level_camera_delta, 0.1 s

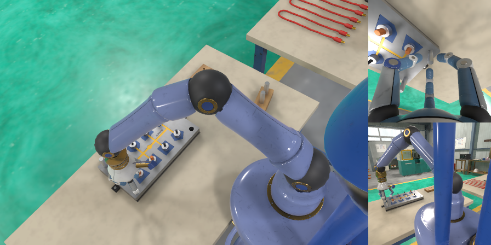R -276 1017 439, 0 100 -1, -49 -1 -87, 35, tips 0 -26 146, 22 13 146, -22 12 147. Base. Camera 1965, -9 84 54, 99 10 0

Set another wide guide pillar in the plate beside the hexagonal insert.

R513479509500501500505t500498500i503502500m497501500
